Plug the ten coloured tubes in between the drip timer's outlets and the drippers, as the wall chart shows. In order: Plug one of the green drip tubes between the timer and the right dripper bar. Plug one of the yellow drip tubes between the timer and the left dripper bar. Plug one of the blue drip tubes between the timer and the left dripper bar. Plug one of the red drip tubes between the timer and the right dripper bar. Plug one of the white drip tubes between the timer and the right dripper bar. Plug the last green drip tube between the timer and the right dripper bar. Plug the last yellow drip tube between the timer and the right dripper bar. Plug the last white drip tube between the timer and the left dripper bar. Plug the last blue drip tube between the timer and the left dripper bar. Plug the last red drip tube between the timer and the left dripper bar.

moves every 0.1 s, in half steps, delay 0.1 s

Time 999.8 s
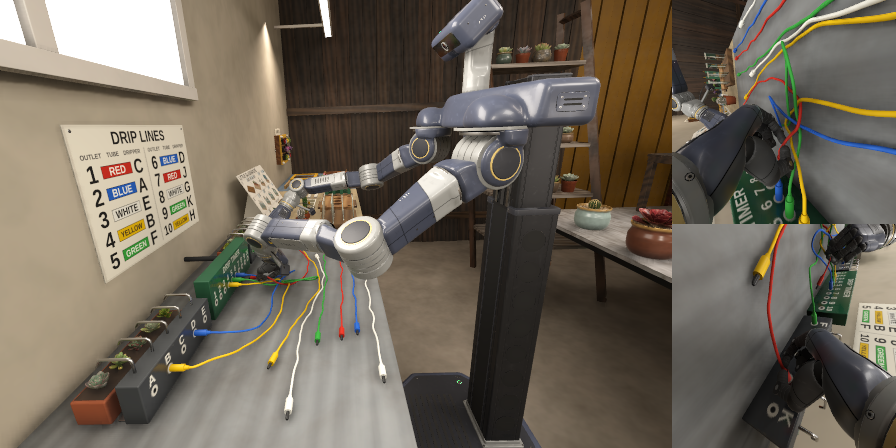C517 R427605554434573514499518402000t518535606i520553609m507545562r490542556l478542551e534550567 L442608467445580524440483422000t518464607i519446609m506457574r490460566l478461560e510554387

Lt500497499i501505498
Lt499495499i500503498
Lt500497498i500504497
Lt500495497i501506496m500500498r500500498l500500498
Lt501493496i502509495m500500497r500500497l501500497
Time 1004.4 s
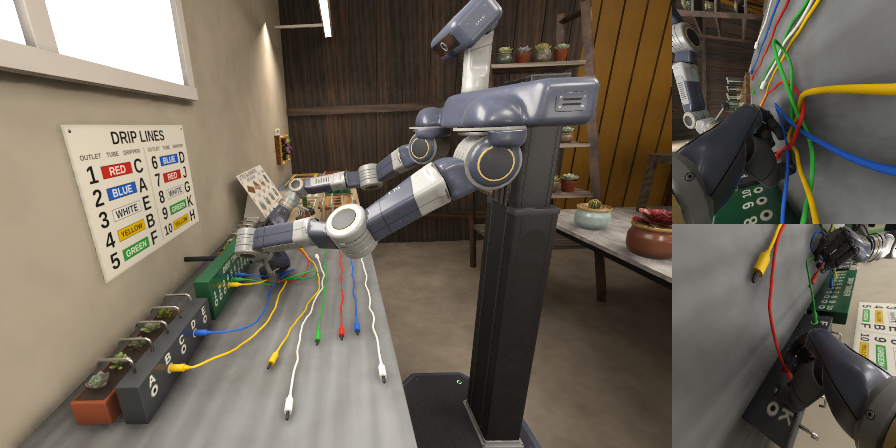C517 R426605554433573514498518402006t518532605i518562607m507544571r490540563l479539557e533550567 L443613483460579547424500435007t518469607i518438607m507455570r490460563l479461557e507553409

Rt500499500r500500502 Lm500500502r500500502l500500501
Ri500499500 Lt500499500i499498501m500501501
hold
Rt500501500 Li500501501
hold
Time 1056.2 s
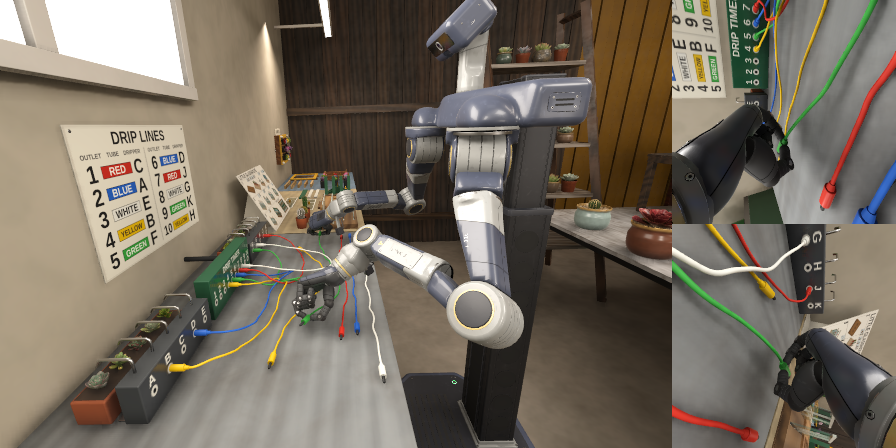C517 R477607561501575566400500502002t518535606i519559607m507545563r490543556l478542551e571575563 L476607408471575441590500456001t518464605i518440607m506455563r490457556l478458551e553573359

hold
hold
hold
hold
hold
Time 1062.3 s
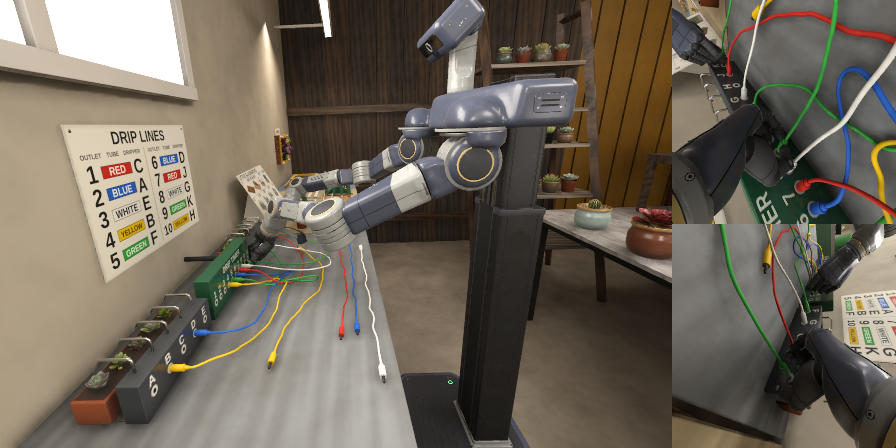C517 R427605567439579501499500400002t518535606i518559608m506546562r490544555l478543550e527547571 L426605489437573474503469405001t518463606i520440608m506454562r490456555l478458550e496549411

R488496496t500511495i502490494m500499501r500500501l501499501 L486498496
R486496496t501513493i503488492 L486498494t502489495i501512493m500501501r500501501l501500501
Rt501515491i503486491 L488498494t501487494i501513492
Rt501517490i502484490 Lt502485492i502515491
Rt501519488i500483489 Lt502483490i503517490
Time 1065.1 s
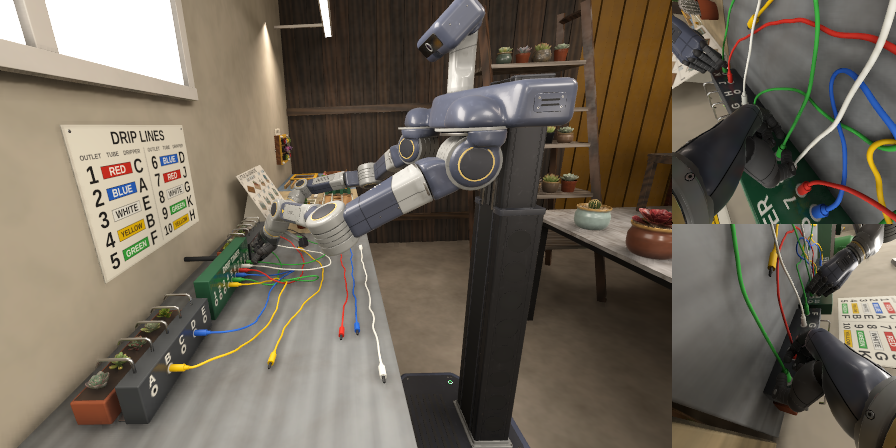C517 R429605566433574501499500400009t518530606i518564608m507543574r490541566l479539560e533549573 L428605489433571478498469405009t517470607i518436607m506457574r490460566l479461560e497550409

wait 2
Rt500505500i500495500 L504498500t500495500i500504501
R504498498 L506500498
Ri501495500 Li500505500
Rt500502500i501495500 L502498498i501506500
Ri501495500 Lt500499500
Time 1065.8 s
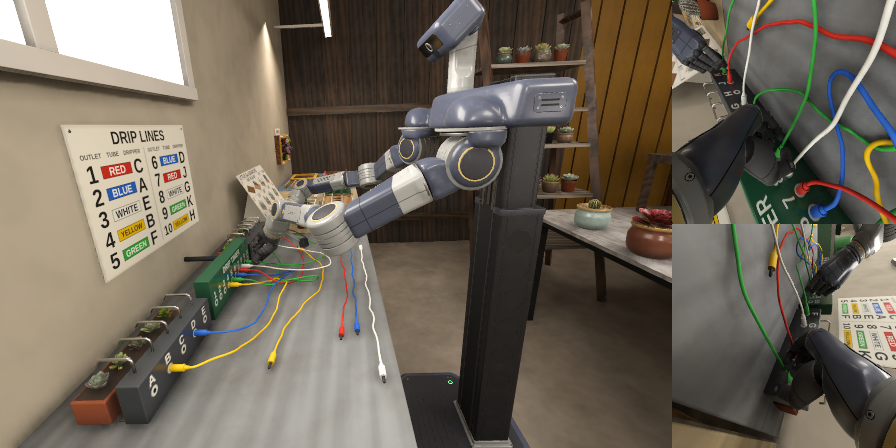C517 R430605566433574501498500400002t518534607i518559608m507543574r490541566l479539560e533549573 L428605489433571478498469405003t518466607i518440608m506457574r490460566l479461560e497551408

R500496498t500502500i500495500 L500494500t500498500i501505500
R496496498t500502500i500495500 L496494498t500497499i500505499
R492496498t500499499i500499499 L492496496i500505499
R488496498t500505497i501494496m500500499r500500499l500500499 L488498494t500499498i500503498
R486496498t500510495i502490494m500500497r500500497l500500497 L486498494t501493496i502508495m500500497r500499498l500499498
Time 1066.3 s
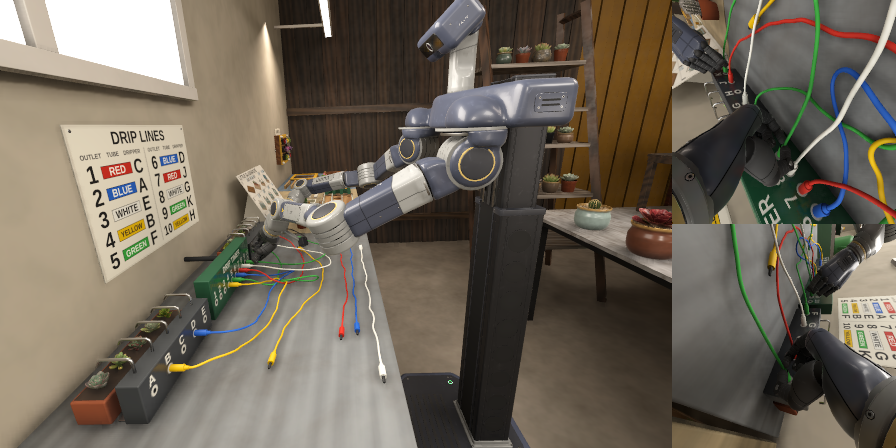C517 R429605566433574501499500400000t518535607i519554609m507543574r490541566l479539560e532549573 L428605489433571478498469405000t518464607i519445609m506457574r490460566l479461560e496550409

R482496498t501513494i503488493l501500497 L482496492t501489494i503511493r500500497l501500497
R480498498m500500497r500500497 L480498492t500487494i502512493m500500497r500500497l501499497
R478496498m500500497r500500497l501501497 L476498491t500487494m500500497r500500497l501499497
R478498500m500500497 L474498491m500500497r500500497
R482496500m500500497r500500497l500500498 L476498491m500500497r500500497l500500498
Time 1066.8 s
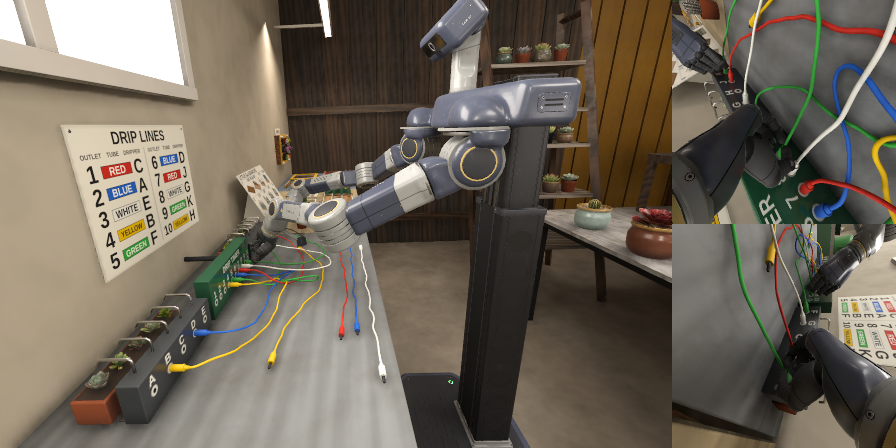C517 R427605566433575501499500400000t520535606i519554607m507544570r490540562l479539556e528548571 L426605490433571478498469405000t520465606i520446607m506457570r490460562l479460556e496550410

R482496502500502502500m500500497r500500497l500500498 L482498492m500500497r500500497l500500498
R490498502 L490500494
R500498502i502488494m500500497r500501497l500501498 L500500496m500500497r500499497l500499498
R500498500 L502502496
hold
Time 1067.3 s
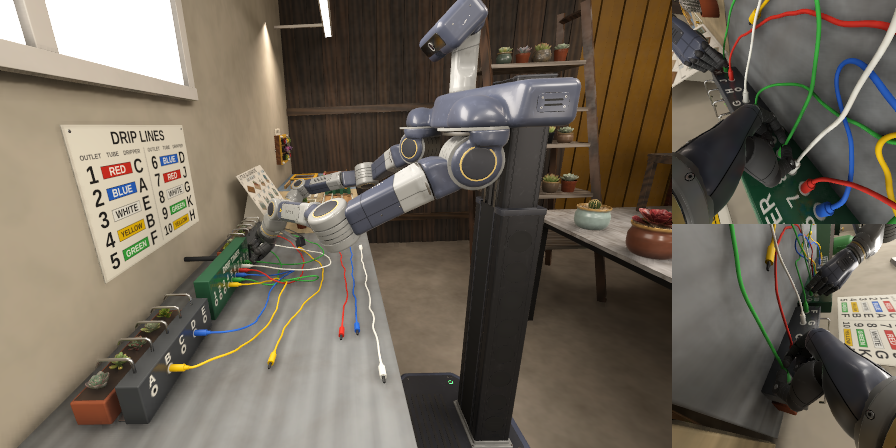C517 R427605566433574500499500400000t520535606i519554607m507544566r490540559l479540553e529549571 L426604490433571478498469405000t520465607i520446608m506457566r491460559l479460553e496550410

Rm500501498r500501499l500501499 Lm500499498r499499499l500499499
hold
R498498498
Rt499508496i500493495m500500502r500500501l500500501 Lt499492495i500508495m500500502r500500502l501501501
Rt498500500i499502498m500499506r500499504l500499503 Lt498500498i499498498m500501507r500501503l501501504
Rt498494501i498509499m500497509r500498508l501498507 Lt499505501i499491500m500502508r500501507l500501505
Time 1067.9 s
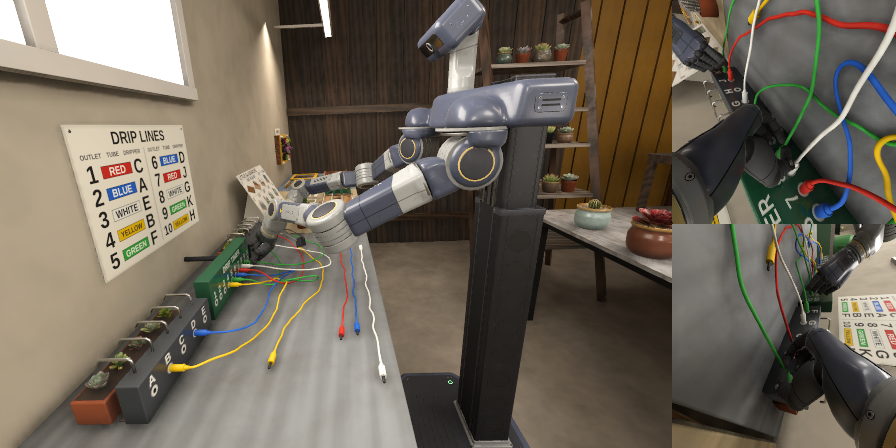C517 R427606566433574501499500400000t519536606i520554608m507545563r490542557l478541551e530549571 L426605490433571478498469405000t519465607i519446608m506456563r490458557l478459552e496550410

Rt498493502i498510500m499499509l500499504 Lt499506502i499490500m500500505r500501505l500501504
Rt498492503i498508501 Lt499507503m500500502
Rt499496500m500501502r500500502l500500502 Lt499503500m500499504r500500502l500500502
Rt500500499l501499503 Lr500500502l500500502
Rr500500501 Lt500499499i500501500r500500502
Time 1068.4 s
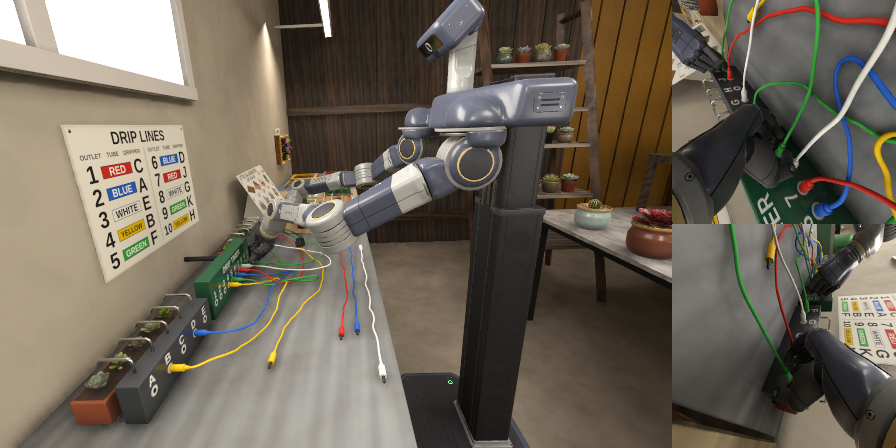C517 R427606566433574501498500400010t517528607i518565608m506543574r490540565l478539558e530549571 L425605489433571478498469405010t517471607i518435608m506457573r490460564l478460558e496550410

Ri500499500 Li500501500r500500502
R504496498 L504494498
R508488498 L514478498l501501501e496490490
R514476498 L524462494e494484478
R522464498500506500500 L535452473502492502500
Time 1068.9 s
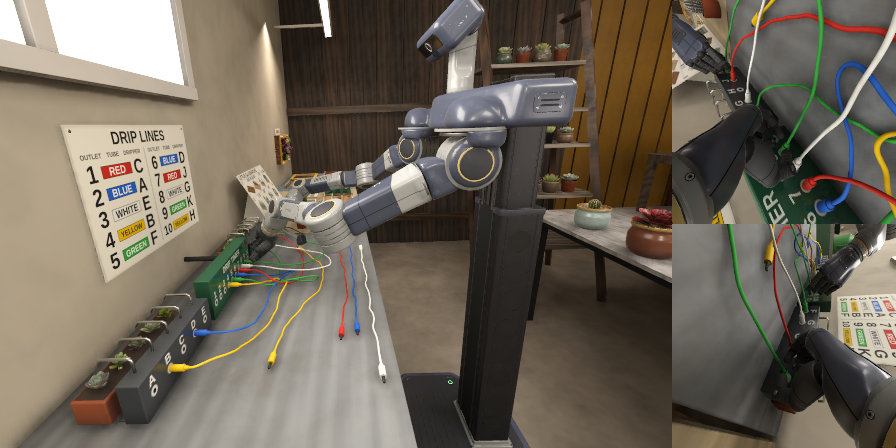C517 R427604566433574501498500400009t517530607i518564608m507543574r490540566l479539559e531549572 L427602489432570478498469405009t517470607i518436608m506456574r490460566l479461559e496549409

R528458495500512500500e545488529 L541454449504484502500
R532460487500516500500 L540466425506476502500
R534466477500522500500 L536482409506468504500
R535478469500524498500 L530492405506464506500
R533484465500524498500 L526494407506462504500
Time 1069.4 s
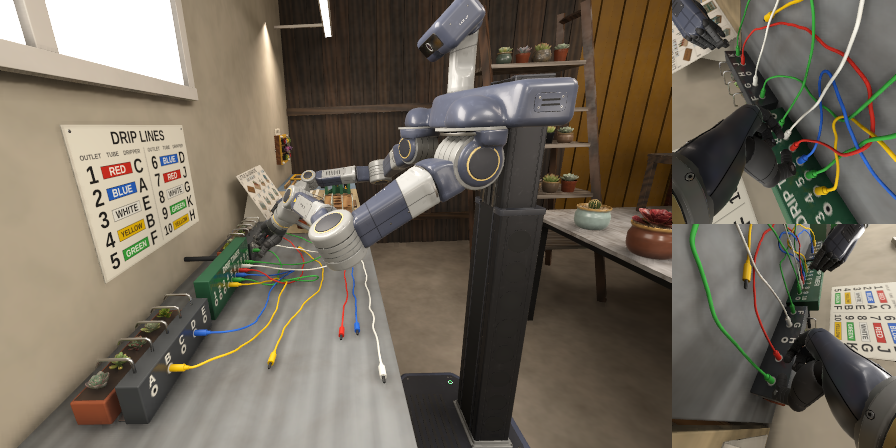C517 R435595564434574511483500401009t517530607i518564608m507543574r490540566l479539559e545547579 L437593471436570468519474405009t517470607i518436608m506456574r490460566l479461560e499551392

R529488465500524500500 L526496411506462504500
R529492465500526500500e532472517 L524498413506462506500e535526455
R529494463500526500500e522458520 L524498415506464506500e535522459
R527494465500524500500 L524498417506464504500
R527496465500524500500 L522500422506464504500
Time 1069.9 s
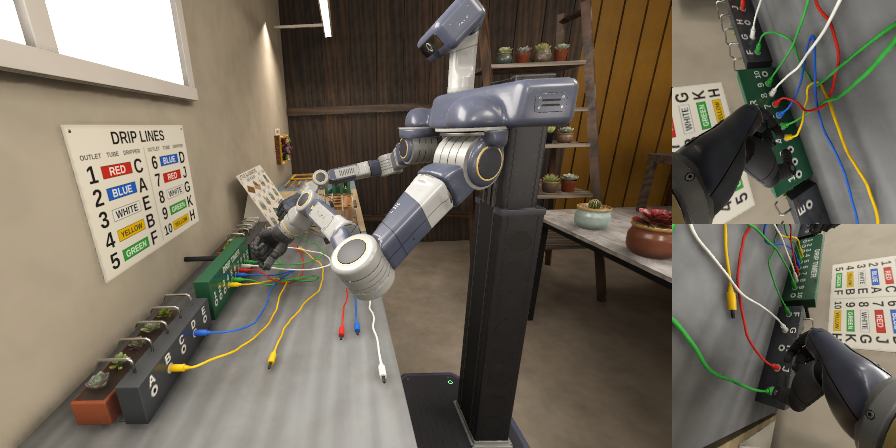C517 R443592555439575526460500408009t517530607i518564608m507543574r490540566l479539559e556540585 L444592447446570452551482416009t517470607i518436608m506456574r490460566l479461560e509559378

R527498467500524500500e498456510 L520500426504466504500
R527500463498522498500e508514498 L522500426504466504500
R527500463498524498500 L522500422506464506500
R527502465500526500500 L524502419506464506500
R527502467500526502500 L524504419506464504500e542518477
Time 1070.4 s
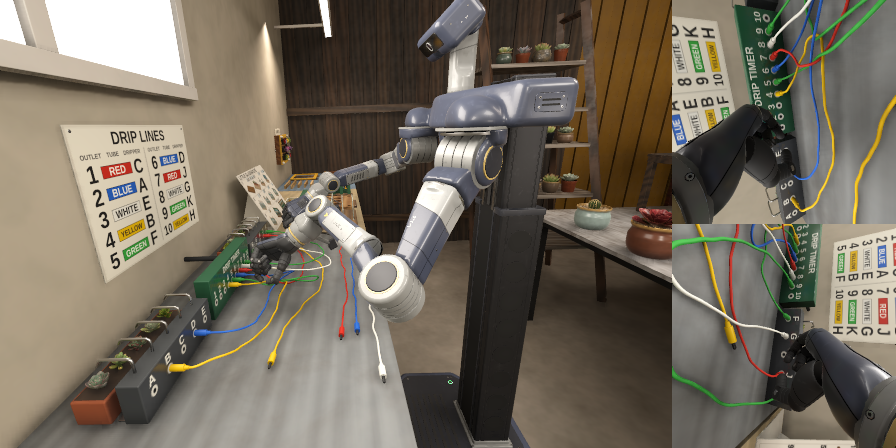C517 R450593546447576538442500419009t517530607i518564608m507543574r490540566l479539559e558539585 L450592426461571441577490436009t517470607i518436608m506456574r490460566l479461560e521566371

R527504467500526500500 L524502415506462504500e542514477
R527510467502526500500 L524504413506464504500e548516479
R525520467502526500500 L526510409506464506500e556520481
R523530470500526500500 L528516407506464506500e562520483
R518538478500524500500 L526530413506466504500e564518487
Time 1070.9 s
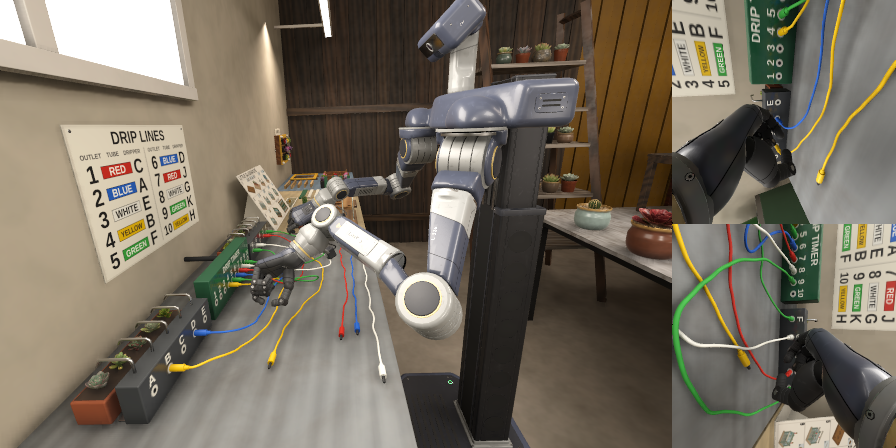C517 R458596538457575550424500436009t517530607i518564608m507543574r490540566l479539559e562561575 L457594402479574436594497466009t517470607i518436608m506456574r490460566l479461560e535572364

R514544486502520500500 L522544422506470504500e562516493
R510540492502512498500 L517550444502480502500
R504532496 L511548472
R502518498 L506532490500500500500
R502506500 L502512498
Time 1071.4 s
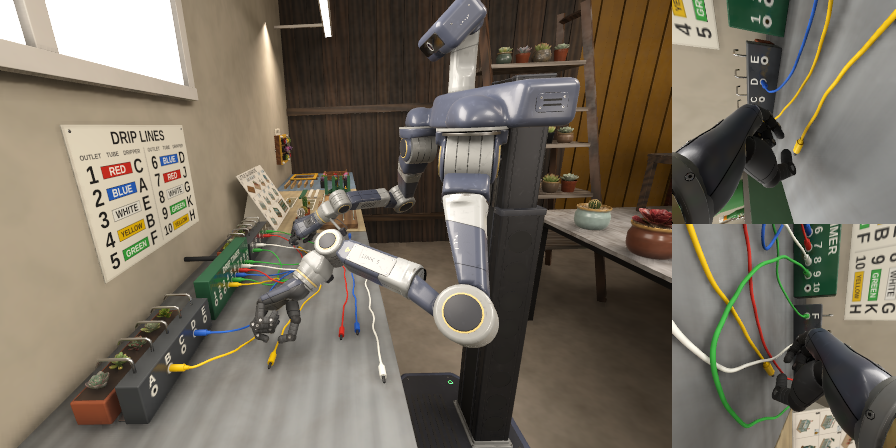C517 R460606535465576555416500446009t517530607i518564608m507543574r490540566l479539559e564573565 L462606387489575435599500484009t517470607i518436608m506456574r490460566l479461560e550576362

R502500500500500502500
hold
R502498500500500500500
hold
hold
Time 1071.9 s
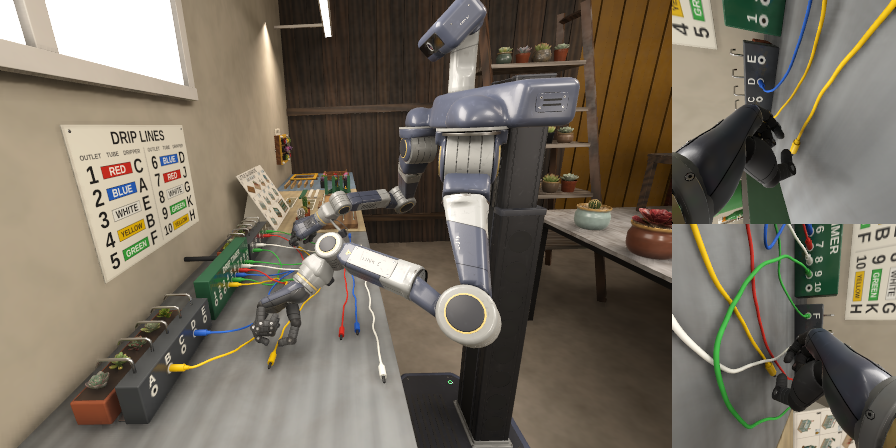C517 R460607535464575555416500446009t517530607i518564608m507543574r490540566l479539559e564573565 L462607386489575435599500483009t517470607i518436608m506456574r490460566l479461560e551576362

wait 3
R502500502
hold
R502500502
hold
hold
R496508510494512510500
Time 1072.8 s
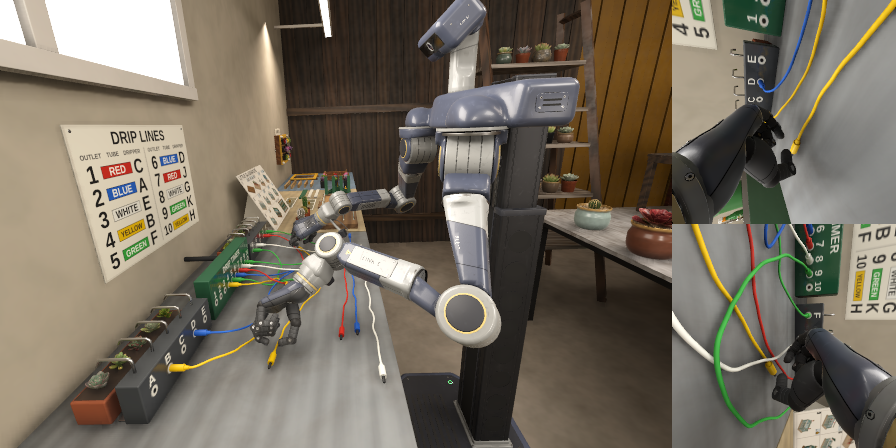C517 R460607535464575555416500446009t517530607i518564608m507543574r490540566l479539559e564573565 L462607387489575435599500483009t517470607i518436608m506456574r490460566l479461560e551576362

R490516518488520518500
R494520514490514516500
R500520506494506512500
R504514502
R508508506
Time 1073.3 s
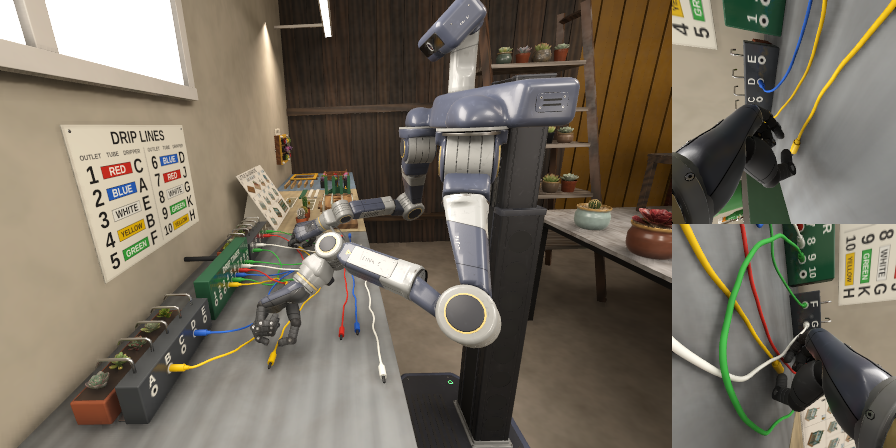C517 R459611538461575554412486455009t517530607i518564608m507543574r490540566l479539559e571579558 L462607386489575435599500483009t517470607i518436608m506456574r490460566l479461560e551576362

R512506510502500498500
R514504514502500496500
R516502516504500492500
R520500520506500490500
R520500518504500492500
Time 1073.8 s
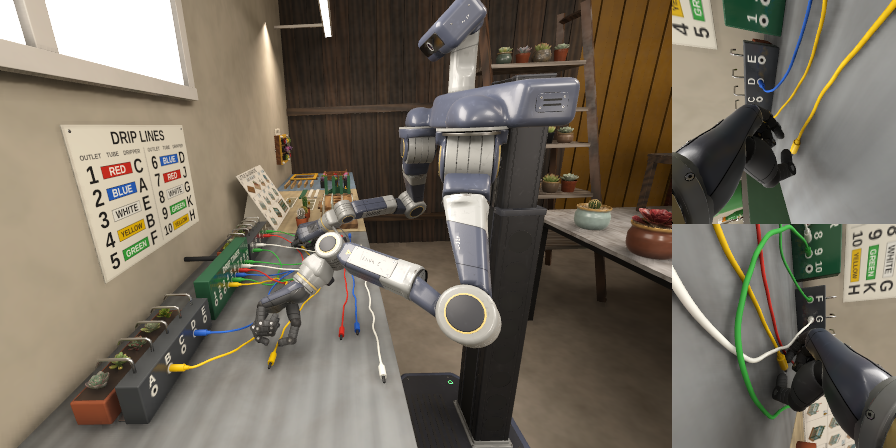C517 R462613541464575555411491455009t517530607i518564608m507543574r490540566l479539559e573577559 L462607386489575435599500483009t517470607i518436608m506456574r490460566l479461560e551576362

R518500518504500494500
R512498512504500494500
R506498506502500494500
R502498500502500494500
R498498496502500496500
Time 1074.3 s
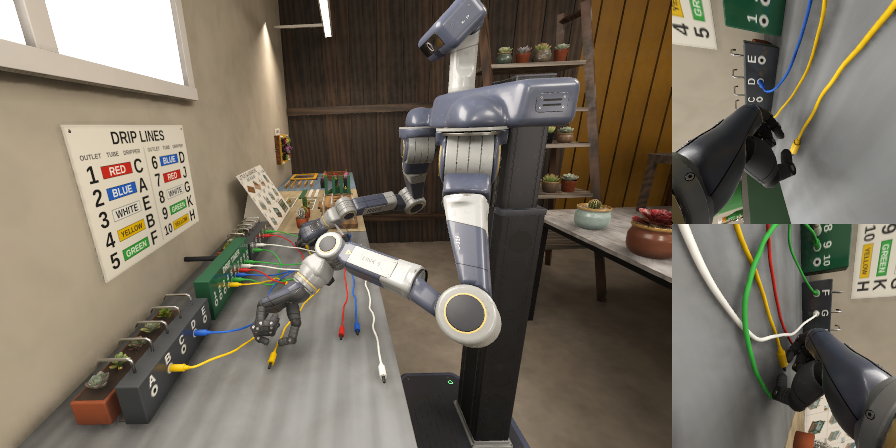C517 R465613545469576558411498455009t517530607i518564608m507543574r490540566l479539559e574574563 L462607387489575435599500483009t517470607i518436608m506456574r490460566l479461560e551576362

hold
hold
hold
hold
hold
R498498498500510500500
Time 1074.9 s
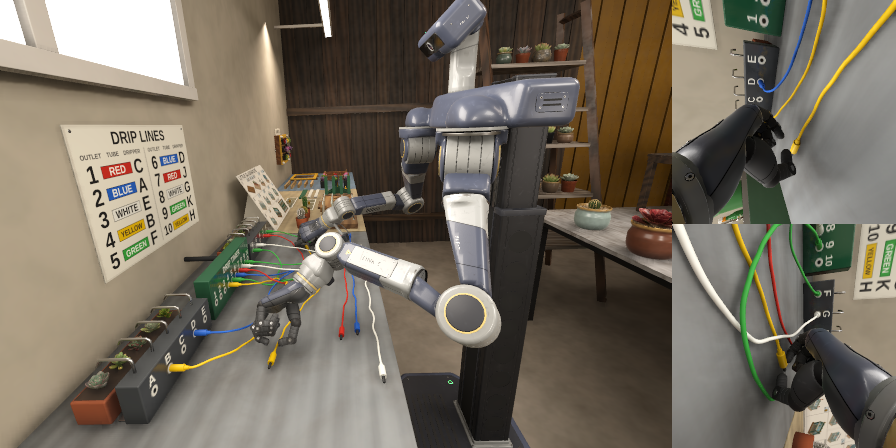C517 R465613544470576558411499455009t517530607i518564608m507543574r490540566l479539559e572574563 L462607387489575435599500483009t517470607i518436608m506456574r490460566l479461560e551576362

R494496496500518500500
R496498492500522500500
R500498488502520500500 L502500498500498500500
R506500482502512500500 L500506494500492500500
R510500480500504500500 L498514488500486500500
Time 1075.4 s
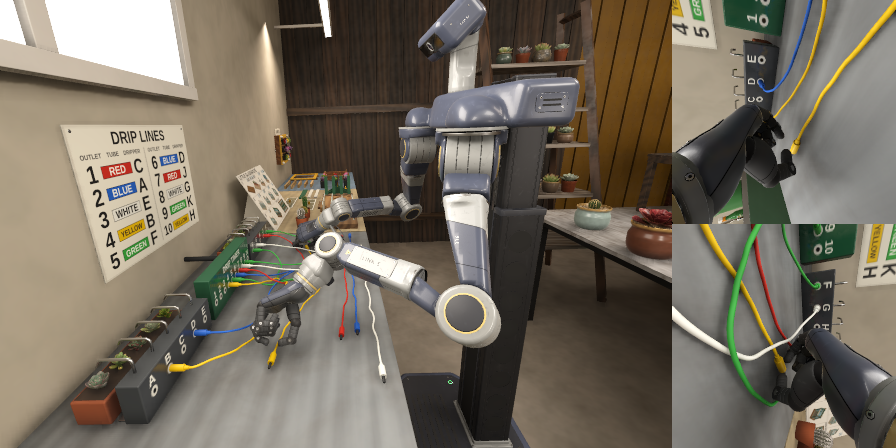C517 R464612543479576562405500468009t517530607i518564608m507543574r490540566l479539559e568580556 L462607386489575435599500484009t517470607i518436608m506456574r490460566l479461560e551576363

R510500482 L498522488500484500500
R508504486 L500526494500486500500
R504508492 L502524496500492502500
R502508498 L502520498
R502508498 L502512500500500500500
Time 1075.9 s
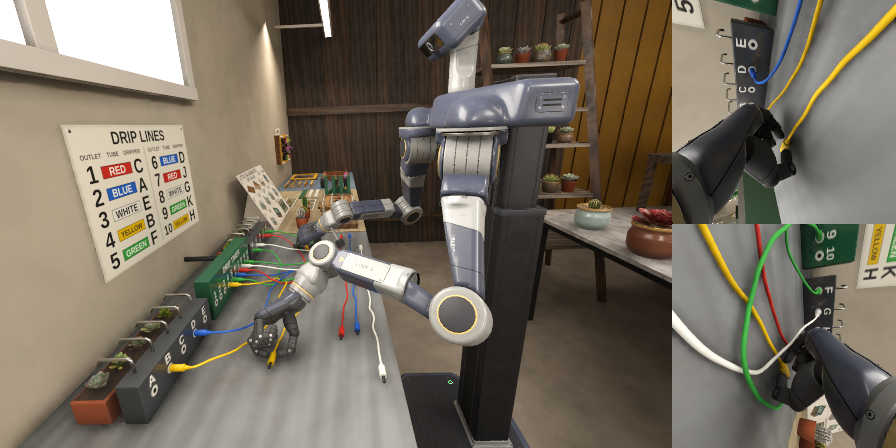C517 R466613539480575563405500470009t517530606i518564608m507543574r490540566l479539559e568582554 L462613384497575434600500495009t517470607i518436608m506456574r490460566l479461560e550579366

R502508498t501500500
hold
R502508498500500498500
hold
Rt501504501i500496501 Lt501497501i500504501
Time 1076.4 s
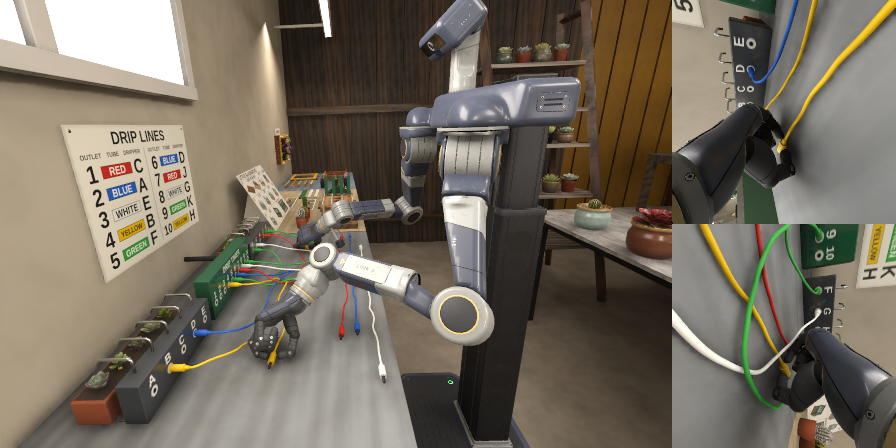C517 R466613539480575563405499470009t517530606i518564607m507543574r490540566l479539559e568582553 L462613384497575434600501496009t517470606i518436607m506456574r490460566l479461560e550579367

Rt501505500 Lt501496500
Ri501495500 Lt501496500i501505500
Ri501495500 Lt501497500i501505500
Ri501495500 L504508500i501505500
Rt500501500i501495500
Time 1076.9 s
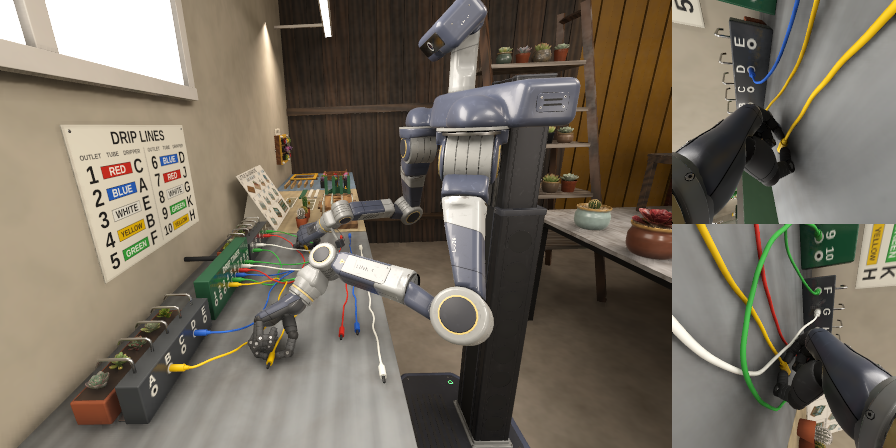C517 R465613539480575563405499470003t517535606i518562608m507543574r490540566l479539559e568582553 L461613384496575434600501495004t517466606i518438608m506456574r490460566l479461560e550579367

Rt500502500i501495500 Lt501503500i500501500
R504510500t500500499i500497498 Lt501498498i501504498m500500499r500500499l500500499
Rt501505497i501493496m500500498r500501498l500501498 Lt501494496i501508496m500500497r500500497l500500497
Rt501509495i502489494m500500497r500500497l501500497 Lt502490495i502511495
Rt501510495i502488495m500500497l501500497 Li502510496m500500497r500500497l501500497
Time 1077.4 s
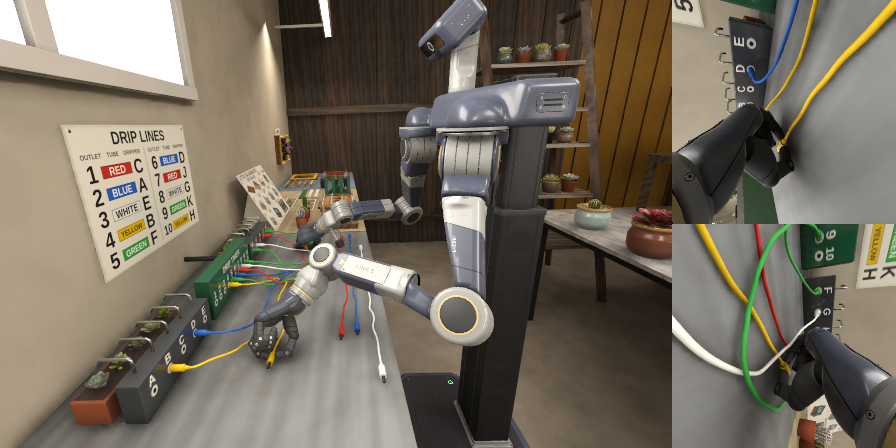C517 R465613539480575563405499470001t517536605i518560607m507543573r490540565l479539559e568582553 L461613384496575434600501496002t517465605i518440606m506456573r490460565l479461558e550579367

Rm500500497r500500497l501500497 Lt501491496m500500497r500500497l501499497
Ri502489495m500500497r500500497 Li502511496m500500497r500500497
R504508500m500500497l500500498 L504506502m500500497r500500497l500500498
R504506500m500500497r500500497l500500498 L504504502t501491496i502511495m500500497r500500497l500500498
R504500500 L504500502
